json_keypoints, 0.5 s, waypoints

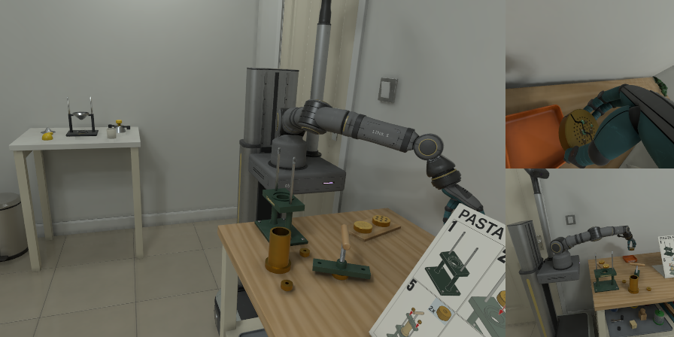R 655 201 129, 0 1 -100, 87 50 0, 49, tips 12 7 105, 21 68 105, 5 69 105. Base. Camera 1234 -544 503, -90 31 -30, 31 95 5
{"arm": {"points": [654.8, 200.5, 248.5, 625.0, 184.1, 128.4, 684.7, 218.3, 128.6], "thumb": [12.4, 7.3, 104.6], "index": [20.5, 68.3, 105.4], "middle": [5.4, 69.2, 105.2]}, "base": [0.0, 0.0, 0.000]}

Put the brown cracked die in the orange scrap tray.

{"arm": {"points": [637.7, 211.0, 186.8, 621.3, 201.8, 65.3, 667.6, 229.2, 68.9], "thumb": [13.6, 29.2, 101.6], "index": [19.1, 57.2, 104.2], "middle": [5.4, 57.9, 103.0]}, "base": [0.2, 0.2, -0.001]}
